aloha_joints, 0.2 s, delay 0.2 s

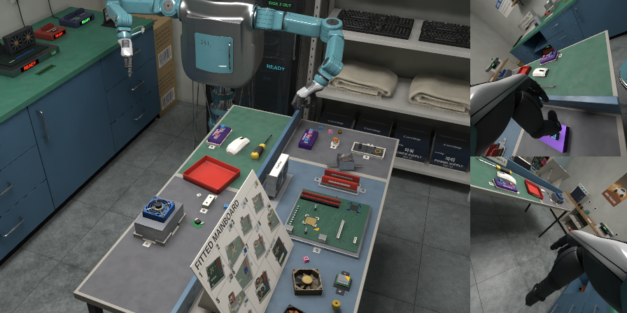R joints 35 88 -26 133 77 -58 23, 407 -309 1012, 0 1 -100, 90 43 0, 72, tips 15 -12 123, 15 106 124, 6 44 74. L joints 117 94 -119 88 123 -62 -67, 397 509 950, 0 0 -100, -64 77 0, 13, tips 18 -27 106, 18 -67 108, 6 -43 74. Torso joints 305. Base. Camera 2210 804 1987, -77 -26 -58, -32 95 1
[2.047, 1.649, -2.082, 1.543, 2.144, -1.088, -1.164, 0.14, 0.018, -0.027, 0.106, 0.018, -0.067, 0.108, 0.006, -0.043, 0.074, 0.604, 1.536, -0.447, 2.325, 1.341, -1.004, 0.394, 0.75, 0.015, -0.012, 0.123, 0.015, 0.106, 0.124, 0.006, 0.044, 0.074, 0.305, 0.000, 0.000, 0.000]

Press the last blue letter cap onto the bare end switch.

[1.867, 1.457, -2.192, 1.060, 2.459, -1.390, -1.968, 0.13, 0.017, -0.027, 0.106, 0.018, -0.067, 0.107, 0.006, -0.043, 0.075, 0.604, 1.537, -0.447, 2.325, 1.342, -1.003, 0.393, 0.75, 0.015, -0.012, 0.123, 0.015, 0.105, 0.124, 0.006, 0.043, 0.074, 0.305, 0.000, 0.000, 0.000]
